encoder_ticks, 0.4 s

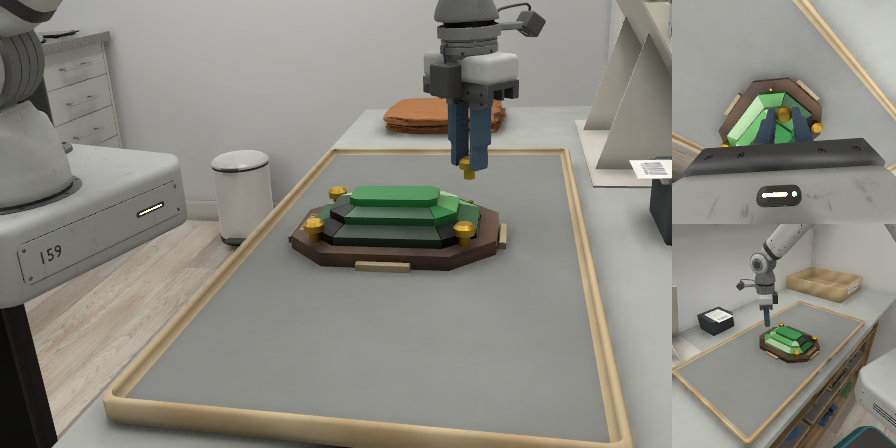R joints -30 35 99 0 46 -32, 543 273 108, 0 0 -100, 88 -47 0, 23. Torso joints 505. Camera 832 -497 340, -50 79 -35, 86 51 -7
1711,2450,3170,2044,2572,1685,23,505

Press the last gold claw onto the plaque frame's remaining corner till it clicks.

1679,2489,3161,2049,2540,1713,0,506
